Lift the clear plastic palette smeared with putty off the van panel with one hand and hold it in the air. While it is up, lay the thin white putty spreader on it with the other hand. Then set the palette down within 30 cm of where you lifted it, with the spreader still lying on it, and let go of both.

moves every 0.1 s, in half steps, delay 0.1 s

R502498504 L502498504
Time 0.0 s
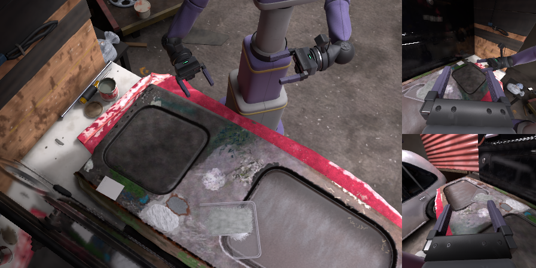C564 R497761413548507412412506453068e500711470 L545728408404507474474503597068e592714476

R510496497497494504500 L502496499499502498500
R524494486491486509500 L500490491500504496500
R536494478487478513500 L497486486502504495500
R540492473486474516500 L497486486504506494500
R541490475484472517500 L496484484503506492500
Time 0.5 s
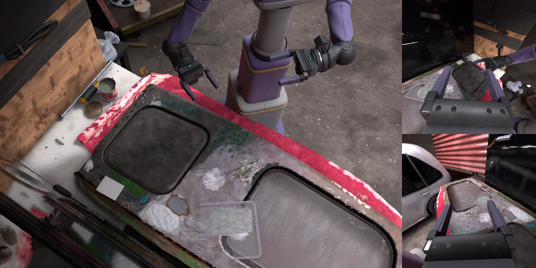C564 R502760409558505418418496442068e500711467 L544726406403511477477503597068e593714473

R540490478482472518500 L497482481502508490500
R538490481482472518500 L496480482502508490500
R536490482482472518500 L497478481502508490500
R535490485481472516500 L497478479502510490500
R533490486479472517500 L497478479503510487500
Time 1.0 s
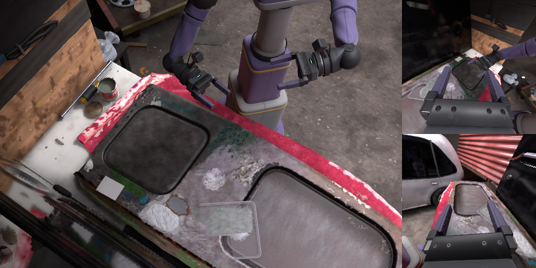C564 R512758402576504436439472426068e498712460 L543721400403520485485503599068e595714464

R530490488480474519500 L497478481501508488500
R528492488479474517500 L498480483501510488500
R527492491479474517500 L499480485501510488500
R525492492479474517500 L499478485501508488500
R523492493479474517500 L497478486502508490500
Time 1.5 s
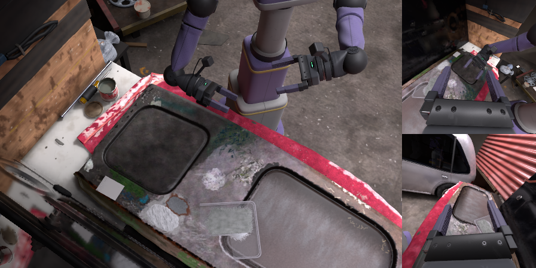C564 R520756398589508455465449421068e497712453 L541716394405532495495502600068e596710452

R521492492479474517500 L500480487502508490500
R517494494479474517500 L500480487499508489500
R515494495479474517500 L500480487499508489500
R513494496479474517500 L502476486500508491500
R512494496478474515500 L504470485500508491500
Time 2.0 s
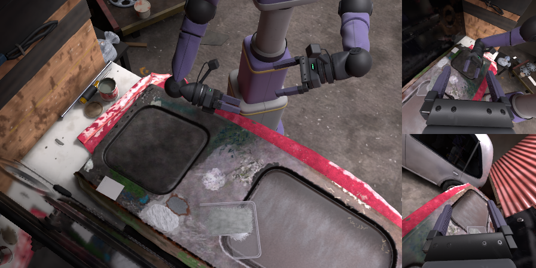C564 R524755395596516477494431428068e496710446 L541711389409541502503501600068e596706442

R509494496478474515500 L504466485500508491500
R506496495479474517500 L504466485500508491500
R504496496479474517500 L505466487498508492500
R503496496479474517500 L506464490498508492500
R500496496478476515500 L511464495499508489500
